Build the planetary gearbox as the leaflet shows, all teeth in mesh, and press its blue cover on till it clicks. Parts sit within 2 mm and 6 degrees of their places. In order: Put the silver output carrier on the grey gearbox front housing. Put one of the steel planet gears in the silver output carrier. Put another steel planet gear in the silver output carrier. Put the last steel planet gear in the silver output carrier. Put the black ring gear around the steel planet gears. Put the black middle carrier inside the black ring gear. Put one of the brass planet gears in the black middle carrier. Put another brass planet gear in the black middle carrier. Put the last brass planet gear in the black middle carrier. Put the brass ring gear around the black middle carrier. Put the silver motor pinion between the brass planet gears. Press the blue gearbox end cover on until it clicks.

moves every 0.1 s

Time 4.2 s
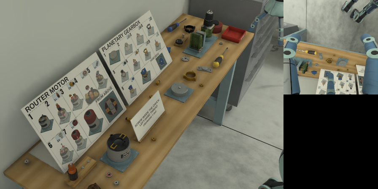C541 R638688562500600501424500435142t500418647i571541647m429541647e653607479

hold
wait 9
B503502503
B512508512
B523516524
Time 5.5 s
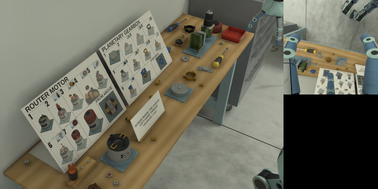C541 R635688562499600501425500434142t500418647i571541647m429541647e651607480

B533523535
B540529543
B545533548
B546534550
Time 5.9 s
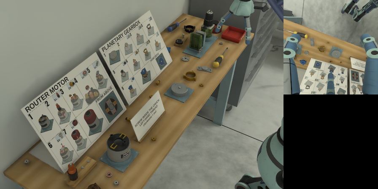C541 R597688563499600501435500424142t500418647i571541647m429541647e629607483

B547534551
B542530545
B537527540
B527520530
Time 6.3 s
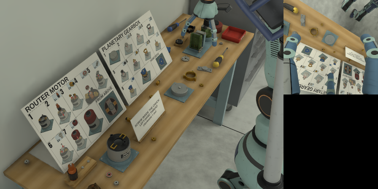C541 R562688559500600501445500416142t500418647i571541647m429541647e604607484

B516512518
hold
hold
hold
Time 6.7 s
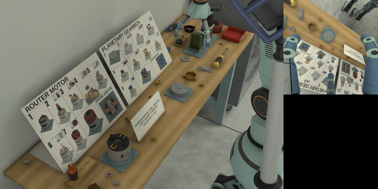C541 R558688558499600501447500415142t500418647i571541647m429541647e598607483

hold
hold
hold
hold
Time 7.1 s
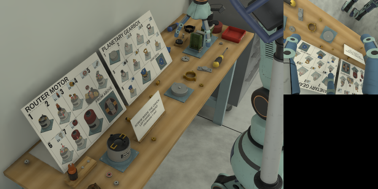C541 R558688558499600501447500415142t500418647i571541647m429541647e599607483

R500501501t500501500i499500500m501500500
R500505505500502500500t500512500i490494500m510494500
R500510512500505500500
R501518521500510500500t500511499i491495499m509495499
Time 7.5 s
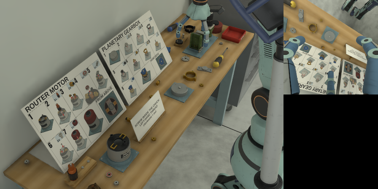C541 R558691561499600501443500418126t500429647i561535647m439535647e597608485

R501526529500513500500t500507499i491495499m509495499
R501531535500515500500t500506500i490495500m510495500
R501532537500517500500t500505500i490494500m510494500
R501534538501518500500t500506500i489494500m511494500
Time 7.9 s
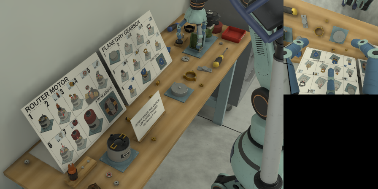C541 R559704577500600500425500434104t500437647i551529647m449529647e592613500

R501535538501518500500t500507500i490494500m510494500
R501534538501517500500t500508500i490494500m510494500
R501533538501517500500t500508500i490494496m510494496
R501534539500517500500t500508500i490494493m510494493
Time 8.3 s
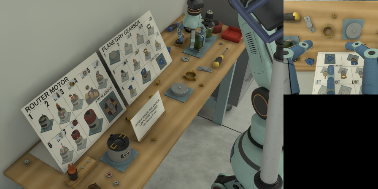C541 R559719594500600500410500456078t500446646i538522645m462522645e588624516

R501534538500517500500t500509500i489494488m511494488
R500534538501517500500t500510499i495497494m505497494
R501535539501518500500t500512493i496498494m504498494
R501535539501518500500t500512490
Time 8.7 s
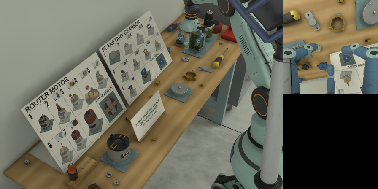C541 R559732608500600499402500478059t500457645i530518636m470518636e585639533

R501534539501517500500t500510491i499499499m501499499
R501534539501517500500t500509499i492495496m508495496
R501534538501517500500t500497503i500500499m500500499
R501535532501516500500t500499500
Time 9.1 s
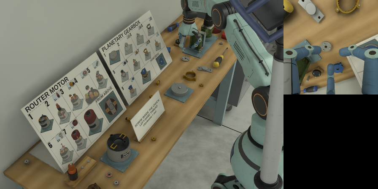C541 R560747625500600499400500504044t500468639i525514633m475514633e584660547

R500534524501514500500t500500495i504502501
R500527514501511500500i502501501m498501501
R500518505501507500500t500501497
R500509501
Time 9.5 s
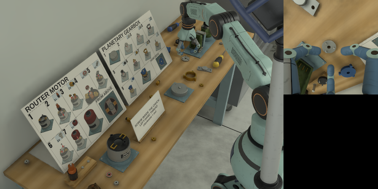C541 R560760632500600499402500521050t500467634i529517634m471517634e585675552

hold
R499500500
hold
R500500500
R501505500
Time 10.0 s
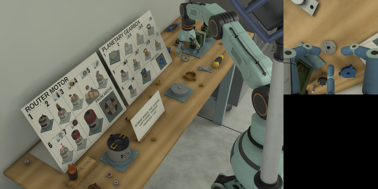C541 R560760632500600500402500521050t500467634i529517634m471517634e585675552

R502511501
R502518501
R503521501
R502519500
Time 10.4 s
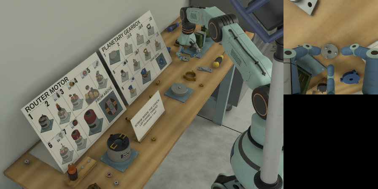C541 R561767633500600500402500521050t500467634i529517634m471517634e585679553

R501513500
R500508500
hold
hold
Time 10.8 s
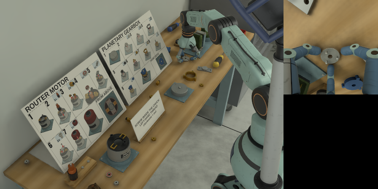C541 R561771633500600500402500521050t500467634i529517634m471517634e585681554

hold
Rt500505498i496497499m505497499
hold
Ri496498499
Ri495497499m505497499
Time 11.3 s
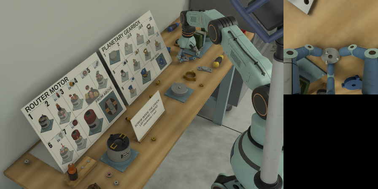C541 R561771633500600500402500521041t500472632i525514633m476514633e585681554

Rt500498501i495498500m505497500
Rt500496501i495498500m501500500
Rt500504499i498499499m502499499
Rt500507498i496498497m504498497
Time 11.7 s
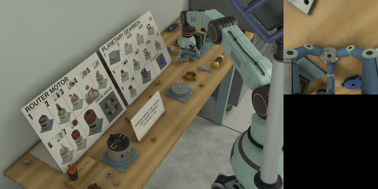C541 R561770633500600500402500521038t500471633i522513633m477513633e585681554

R500497500500501500500
R500490500500502500500m505497497
R499478497500503500500t500505498i495497497m505496497
R498466490500504500500t500506498i494496497m506495497
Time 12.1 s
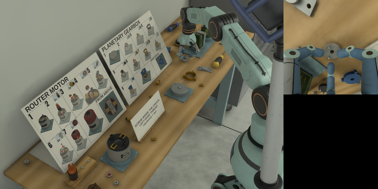C541 R561764632500600500403500525030t500476632i519511630m481511631e585677553

R495466478500505500500t500505498m505496498
R491477464500506500500t500505498i496497498m504497498
R489488454500507500500t500502502i499499503m502499503
R490495452499506500500t500502502i499499503m501500503
